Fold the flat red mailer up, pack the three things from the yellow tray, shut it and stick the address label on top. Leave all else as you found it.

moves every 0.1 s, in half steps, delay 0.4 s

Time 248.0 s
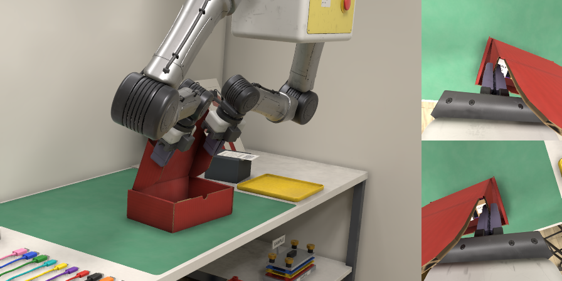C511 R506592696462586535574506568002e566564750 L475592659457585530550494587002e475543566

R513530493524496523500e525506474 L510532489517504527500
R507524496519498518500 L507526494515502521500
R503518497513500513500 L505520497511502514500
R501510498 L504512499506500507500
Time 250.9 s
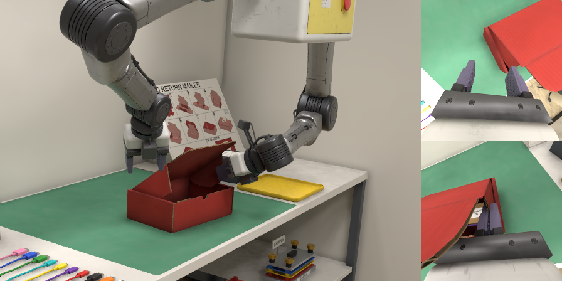C511 R513605692432547556565505575002e579567739 L468590644497586551597490522060e454508552

L507510564470548476500
L510512568470548476500
L510514569470548476500
L510514568470548476500
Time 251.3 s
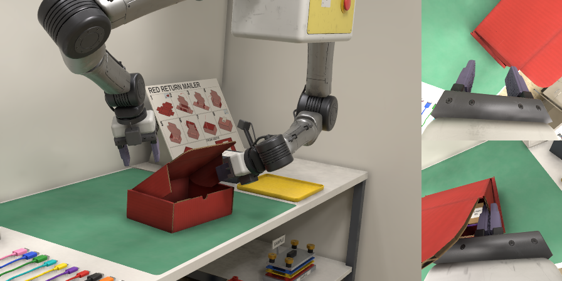C511 R513605692432547556565505575002e579567739 L466589653525592529597476493060e441508566

L517524570472548476500
L526536576472546478500
L539550569477540483500
L546560555483528488500
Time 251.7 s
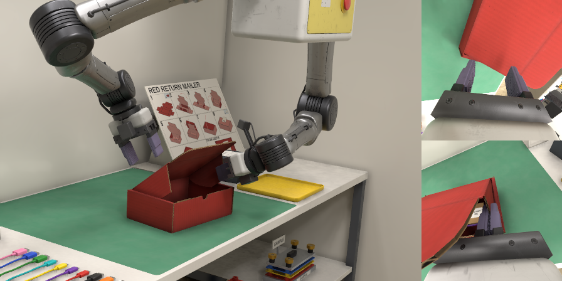C511 R513605692432547556565505575002e579566739 L468592667546589495583455468060e430515594

L538558532490516492500e537538578
L524546513495508497500
L508526500
L503510497
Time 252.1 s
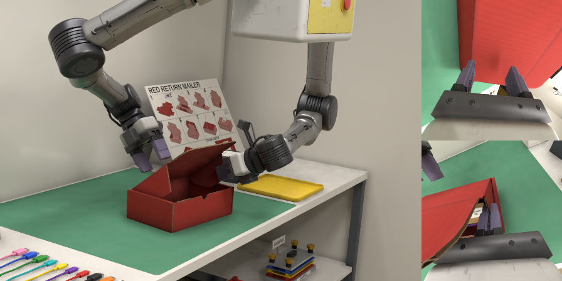C511 R513605692432547556565505575002e579566739 L474600682552577464562437454060e431525626

L500502498
hold
R500500498500500500524
hold
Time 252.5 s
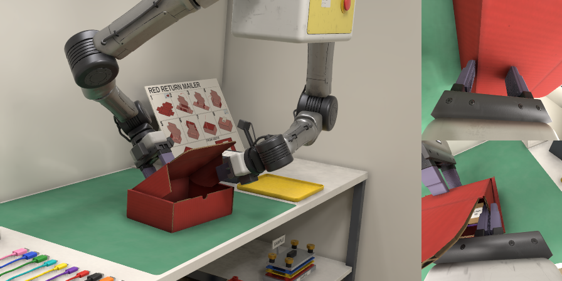C511 R513605692432547556566505575002e579567739 L478608685552574458558433454060e437531637

R503498497
R503496495
R505496495e514500490
R514492489e531500482
R527484477e536500477
R542468459e552500459
